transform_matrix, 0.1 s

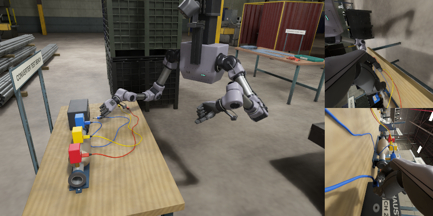R 597 -419 61, 62 -47 -63, 71 67 20, 2, tips 14 34 124, 21 58 125, 5 44 63, -12 43 56, -28 40 51. L 478 246 197, 62 -52 -58, 73 65 20, 17, tips 15 -24 124, 22 -69 126, 5 -43 74, -11 -40 66, -27 -38 60. Base. Camera 1414 728 708, -73 -56 -39, -61 79 2
right matrix: -0.323 0.715 0.621 0.597 0.573 0.669 -0.473 -0.419 -0.754 0.203 -0.625 0.061; gripper: 0.002; thumb: 0.014 0.034 0.124; index: 0.021 0.058 0.125; middle: 0.005 0.044 0.063; ring: -0.012 0.043 0.056; little: -0.028 0.040 0.051
left matrix: -0.272 0.734 0.623 0.478 0.556 0.648 -0.521 0.246 -0.786 0.205 -0.584 0.197; gripper: 0.017; thumb: 0.015 -0.024 0.124; index: 0.022 -0.069 0.126; middle: 0.005 -0.043 0.074; ring: -0.011 -0.040 0.066; little: -0.027 -0.038 0.060
base: 0.000 0.000 0.000

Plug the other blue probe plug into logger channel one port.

right matrix: -0.333 0.703 0.629 0.611 0.567 0.682 -0.462 -0.427 -0.753 0.203 -0.626 0.059; gripper: 0.000; thumb: 0.019 0.052 0.118; index: 0.020 0.040 0.117; middle: 0.005 0.045 0.063; little: -0.028 0.041 0.051
left matrix: -0.272 0.734 0.623 0.478 0.555 0.648 -0.521 0.246 -0.786 0.204 -0.584 0.197; thumb: 0.014 -0.024 0.125; index: 0.023 -0.069 0.126; middle: 0.005 -0.043 0.073; ring: -0.012 -0.040 0.065; little: -0.027 -0.038 0.059
